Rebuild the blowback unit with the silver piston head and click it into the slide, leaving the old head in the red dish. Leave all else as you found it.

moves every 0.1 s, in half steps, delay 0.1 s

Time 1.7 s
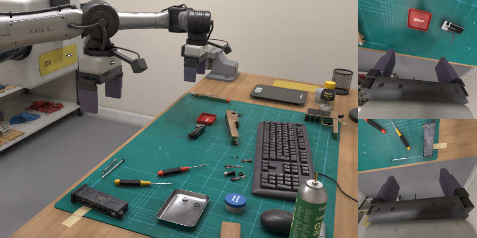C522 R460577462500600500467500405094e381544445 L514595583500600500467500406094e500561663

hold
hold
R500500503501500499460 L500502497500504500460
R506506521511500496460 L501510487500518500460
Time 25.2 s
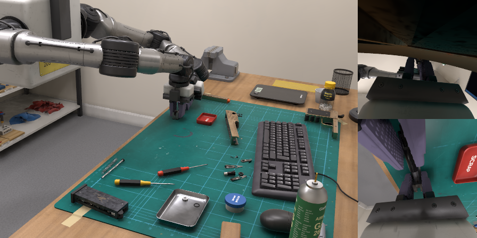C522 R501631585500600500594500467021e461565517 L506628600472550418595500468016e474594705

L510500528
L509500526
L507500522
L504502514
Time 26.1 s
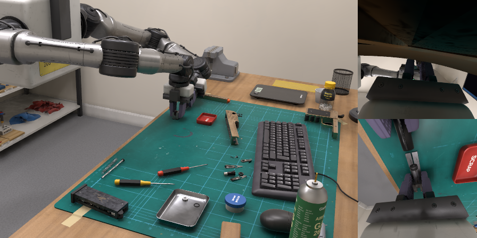C522 R501631585500600500594500467021e461565517 L509628607472550418595500468016e471593708

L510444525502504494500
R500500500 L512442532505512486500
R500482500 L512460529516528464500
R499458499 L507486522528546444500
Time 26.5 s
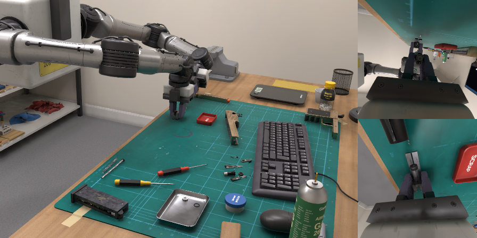C522 R501631585500600500594500467021e461565517 L510618612472553420593497465017e471587711

R497424497e497448492 L508500515534554431500
R494406495504504496500 L511502515537556428500
R490418496520520475500 L513502519537556428500
R489444498540540452500 L513504519535556430500
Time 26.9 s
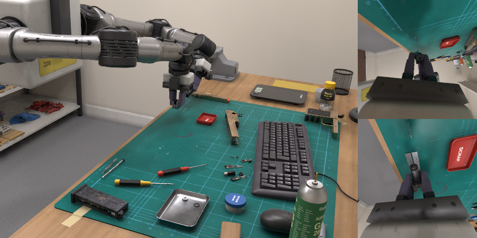C522 R501618585501600501594499466021e460556515 L512616616478579444568471432016e475582709

R484460494553552440500 L512504516534554431500
R483462493557554438500 L514502515533554433500
R481462491554552439500e468540424 L515500516533552433500
R480462493553550440500 L514500515531550434500
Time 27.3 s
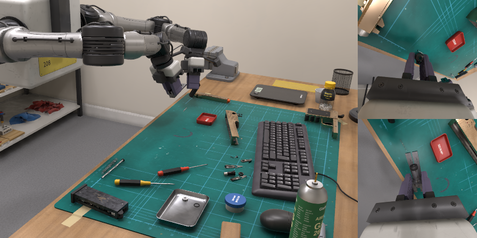C522 R498608584542587524574482435021e453553496 L515617619505595469519469407016e477579707

R481464491553552440500 L513500512530548439500
R484468488554554439500 L513500509529544443500
R488480489546558436500 L512506508520534456500
R488498495534566437500 L508516509511520475500e491498510
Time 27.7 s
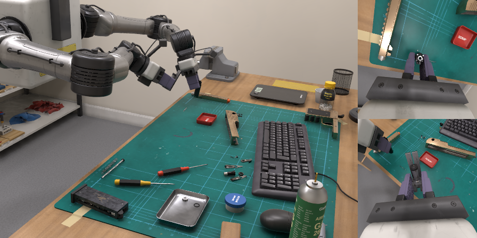C522 R494601582582550527538488408021e449570488 L518617622538591482477491403016e476578708

R493522505521570443500 L505522510505508488500
R498546511508570454500e525590623 L503524505
R502562515499568462500e505606624 L501526501500500500500
R502578513497550476500e473628591 L500526500
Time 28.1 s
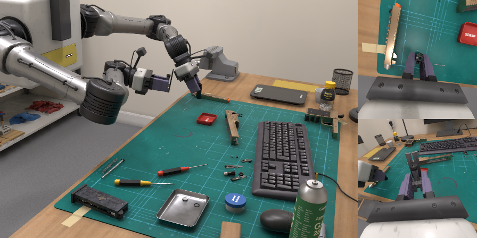C522 R493604582599512491491499400021e453592505 L519621623547586483467500406016e475578710

R503596508496528489500e445634550 L497528500
R504588501e442604521 L497520497
R504568498e451574510
R504548498e461554505
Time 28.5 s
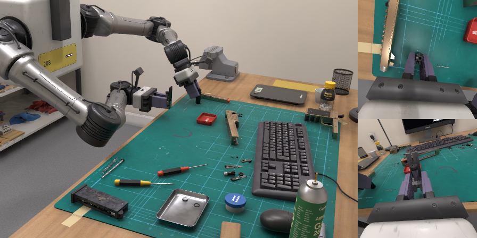C522 R493620584595500467467501405021e445615517 L519626623547587483467500406016e475580709

R501538501e466546505
R500522500e478530504
R500510500
hold
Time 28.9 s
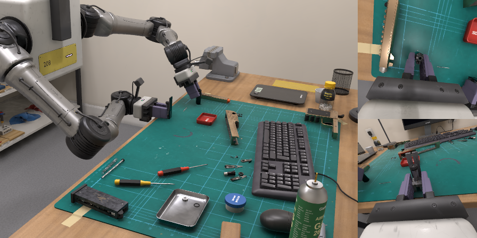C522 R494628584595500467467500405021e438625518 L519626623547587483467500406016e475580709

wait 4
R500500500500500500500
hold
hold
hold
R500500500500500500519 L500502500500500500520
hold
hold
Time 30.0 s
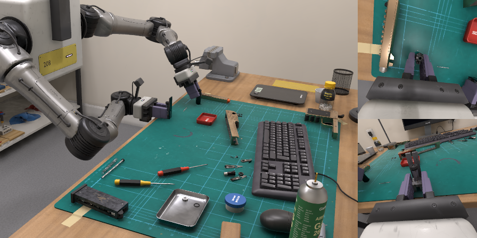C522 R494628584595500468468500405021e438625518 L519626623547587483467500406016e475580709

hold
hold
hold
hold
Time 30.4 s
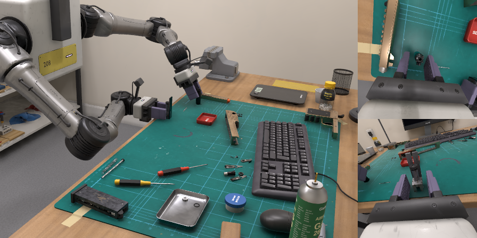C522 R494628584595500468468500405040e438625518 L519626623547587483467500406036e475581709

hold
L497494500
L490480505
R496500502 L481460507
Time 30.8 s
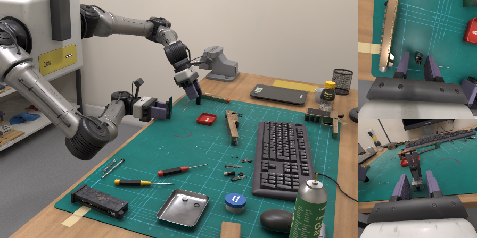C522 R494628584595500468468500405040e438625518 L518626623547587483467500406036e475580709

R481502507e482520508 L472432502
R464496514500500503500e468538512 L467410489
R457468513501494508500e458544505 L473402471
R464434508502486513500e456542501 L480404450499500501500
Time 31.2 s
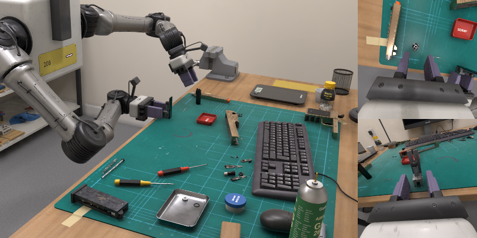C522 R489627585595501468468500405040e435629519 L513611623547587483467500406036e474576711

R482408500504480517500e466530499 L489408431493502507500
R494400492504474520500 L488420417487504518500
R500408479499466528500 L484440403475510534500
R505426461492456536500 L482458391463514548500
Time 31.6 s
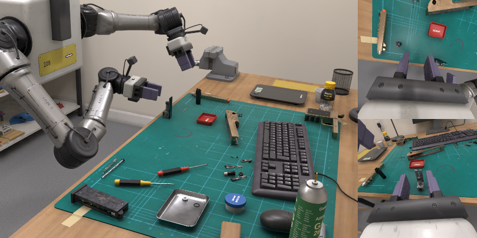C522 R485609585598515483483499401040e429634519 L509593609539589477466491406036e484571700

R505456446486448541500e507462413 L482470393461514551500
R503480439482444545500e498456397 L483474402462514546500
R500494436480442547500e494442388 L484476409464512543500
R502494435480442547500 L486476413466512542500
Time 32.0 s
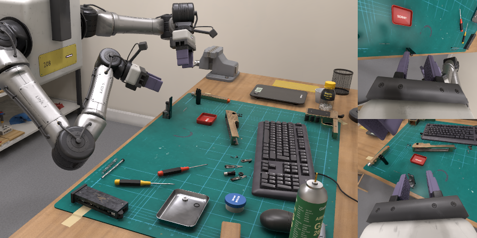C522 R486601574589543515522489403040e431626503 L506587588505587451466455417036e491573688

R500496431479442548500 L488476417468512539500e518526446
R500496428478440550500 L489480434475510531500e514518454
R497494425478440552500 L491486452482506524500
R501496421476434545506e494432444 L495492472488504513500
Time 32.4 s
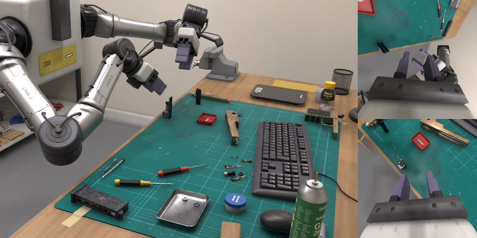C522 R486600560558572537563489423040e430610481 L503582572481574436475433430036e495578677

R506502417474424533500 L498496487495502506500
R516516415473414516500
R523524416474408499500
R529528416477404487500
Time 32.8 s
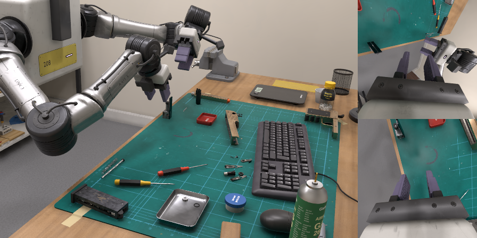C522 R488601543521588542595493469040e428598471 L503582570477571433477429433036e496580674

R530530415476402484500
R531530413476404484500
R533532414478404483500
R534530413478402483500
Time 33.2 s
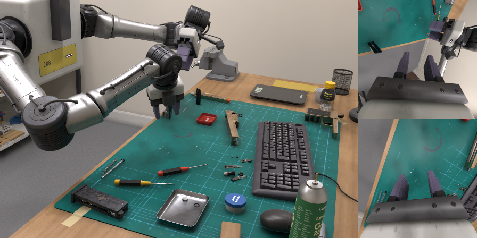C522 R494607525503593536592483537046e428593468 L503582570477571433477429433036e496580674

R534532413475402483500
R536530411475404483500
R536530411476404482500
R536528411478404483500
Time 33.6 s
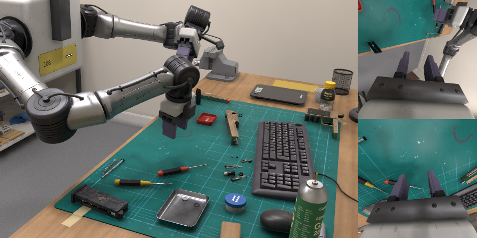C522 R501613507495598519545485588046e430588468 L503582570477571433477429433036e496580674

R536528414476406484500
R531524429479422487500
R525518450484442488500e498470490
R515510471491466492500e498460487
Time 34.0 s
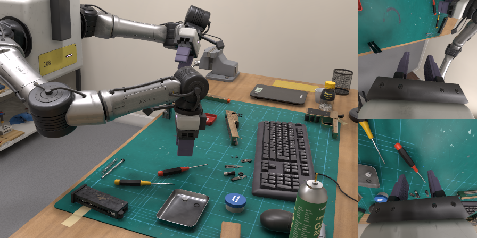C522 R508618491498600503487497599046e431584468 L503582570477571433477429433036e496580674

R506504487496486496500e499470492
hold
hold
hold
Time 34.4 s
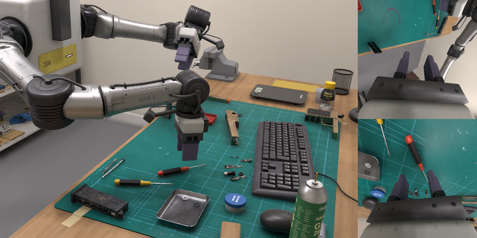C522 R509619489500600500476500597046e431579467 L503582570477571433477429433036e496580674

hold
hold
hold
R501520499
R504540498500502500500
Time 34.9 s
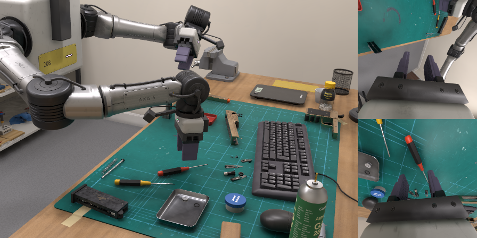C522 R509619489500600500477500597046e431579466 L503582570477571433477429433036e496580674

R503552500
R501550501500502500500
R500544500e500512503
R500536500e501504501
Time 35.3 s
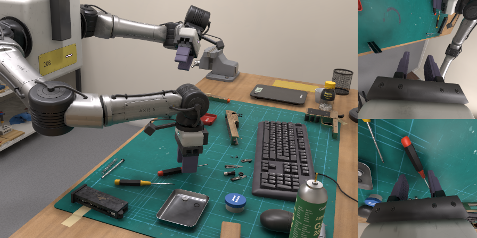C522 R510629489500600500478500598046e431583468 L503582570477571433477429433036e496580674

R501518499e500498500
hold
R500500500
R499502501500500500461
hold
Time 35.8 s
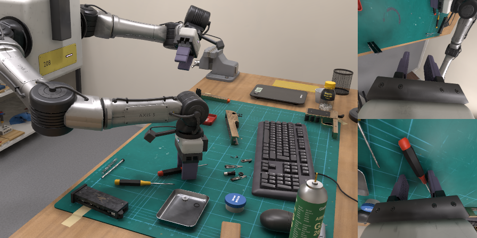C522 R510633488500600500478500598046e431583468 L503582570477571433477429433036e496580674

R500500500
hold
hold
hold
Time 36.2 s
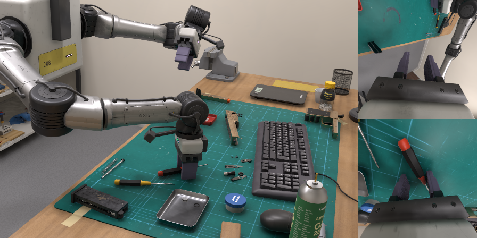C522 R510633488500600500478500598037e431583468 L503582570477571433477429433036e496580674

hold
hold
hold
hold
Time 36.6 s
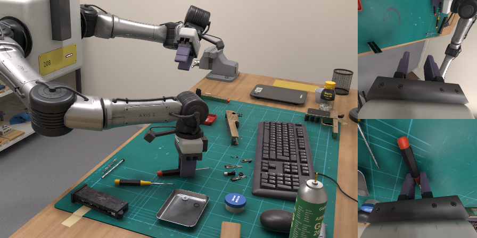C522 R510633488500600500478500598016e431583468 L503582570477571433477429433036e496580674

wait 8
R500480500500514503500
R499456501499530507500
R495430512502552513500
R490420529507572519500
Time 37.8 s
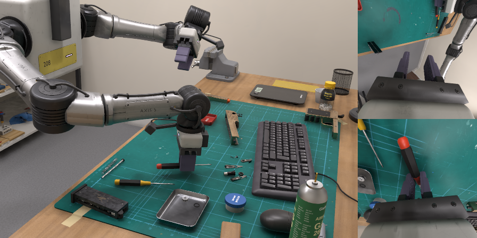C522 R509627489497600500492500600016e431582468 L503582570477571433477429433036e496580674

R484430563517584523500
R477452592527588527500e511504512
R473468612533590526500e500518506
R472472617534592525500e493526499
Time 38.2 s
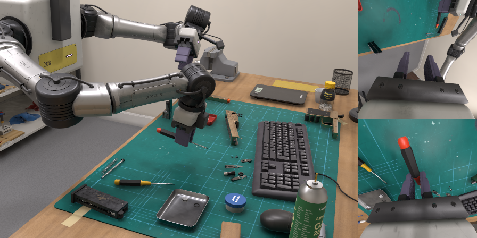C522 R506615503486597519549490586016e435579470 L503582570477571433477429433036e496580674

R475474616535592523500e486534495
R478474616535592523500e483534493
R478474616537590525500
R479472615535590523500
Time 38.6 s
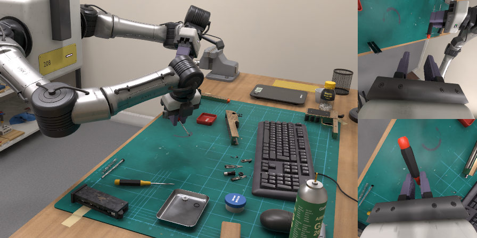C522 R501609526493587549593487536016e432584470 L503582570477571433477429433036e496580674

R480472610535590523500
R482474602532584521500
R487480579526564515500
R492486554519544509500
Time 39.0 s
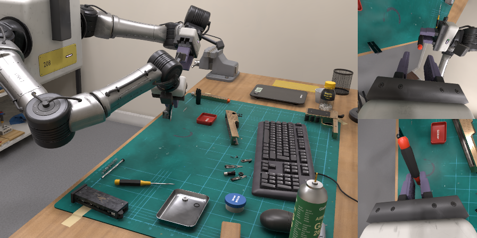C522 R497603548516575565597501475016e429591468 L503582570477571433477429433036e496580674

R497492527512522505500
hold
hold
hold
hold
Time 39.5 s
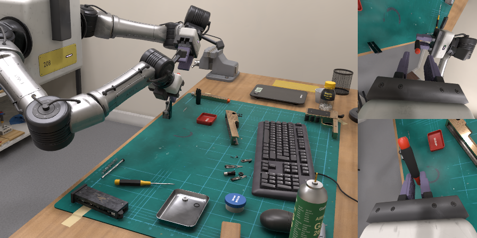C522 R496602553522571567592507462016e428593469 L503582570477571433477429433036e496580674

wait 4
L495512488
L490524475499498499500
L485534466
L485536466
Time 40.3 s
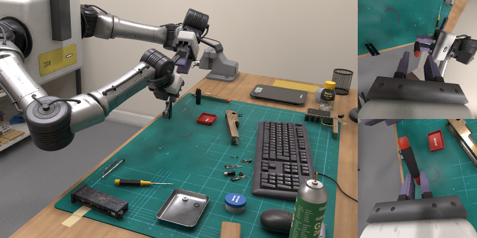C522 R496602553522571567592506462016e428593469 L502585567477571433477429433036e496581673

R499500501 L488538465
L489536467
L490532469
L493526475
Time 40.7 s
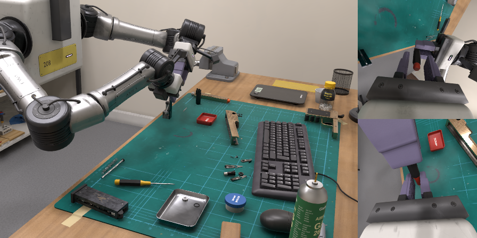C522 R496602553523571567592506462016e428593469 L499592560478570433477429433036e496585668

L496514486
L498504496
hold
L500500500500500500464
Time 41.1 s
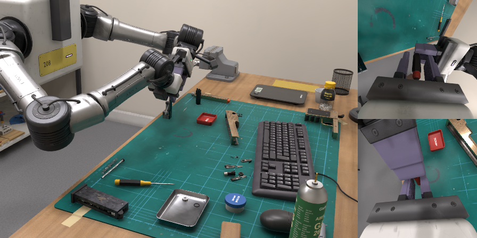C522 R496602553522571567592506462016e428593469 L498595557478570433477429433036e496587665

hold
hold
hold
hold
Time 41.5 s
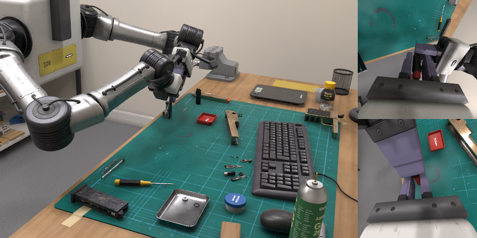C522 R496602553522571567592506462016e428593469 L498595557478570433477429433020e496587665

hold
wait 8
R500502500500500500524
hold
hold
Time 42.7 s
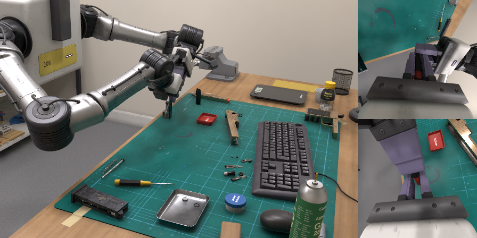C522 R496602553523571567592506462016e428593469 L498595557478571433477429433014e496587665

R501500501
hold
hold
hold
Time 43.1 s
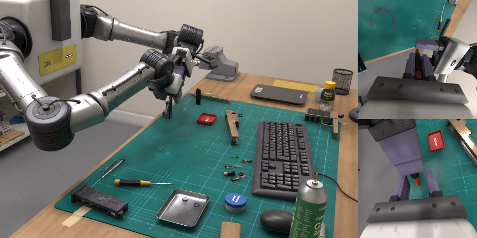C522 R496602553523571567592506462040e428593469 L498595557478570433477429433014e496587665

hold
R497492492
R493480481e490480484
R487470470502510494500e476482473
R481466467508528485500e454492462
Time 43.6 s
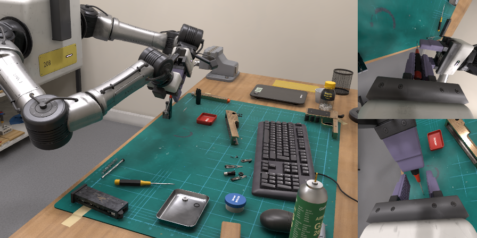C522 R495600551523570567592506462040e427592468 L498595557478570433477429433014e496587665

R479476476513544477500e441504458 L499498504503504497500
R484488491515552471500e443512465 L501492511507512493500
R487498502518554468500 L505484518509518487500
R489500506519556466500e462568507 L509476526513526482500
